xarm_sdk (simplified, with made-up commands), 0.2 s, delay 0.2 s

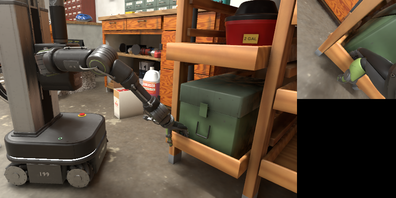R 608 -97 44, 15 -1 -99, 70 71 9, 64, tips 16 11 113, 26 94 112, 6 90 114, -11 90 111, -29 89 95. Camera 493 -953 511, -2 95 -30, 100 3 2
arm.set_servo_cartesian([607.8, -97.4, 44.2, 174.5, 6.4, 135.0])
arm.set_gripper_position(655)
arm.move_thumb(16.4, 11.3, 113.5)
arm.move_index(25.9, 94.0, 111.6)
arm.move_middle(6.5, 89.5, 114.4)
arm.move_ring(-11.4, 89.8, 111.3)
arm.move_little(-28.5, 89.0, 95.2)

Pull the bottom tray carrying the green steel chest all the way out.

arm.set_servo_cartesian([538.2, -168.6, 42.2, 175.5, 0.4, 135.1])
arm.set_gripper_position(479)
arm.move_thumb(16.7, 11.5, 113.4)
arm.move_index(23.9, 77.7, 114.2)
arm.move_middle(6.5, 89.0, 114.4)
arm.move_ring(-11.4, 89.6, 111.3)
arm.move_little(-28.4, 88.2, 95.1)
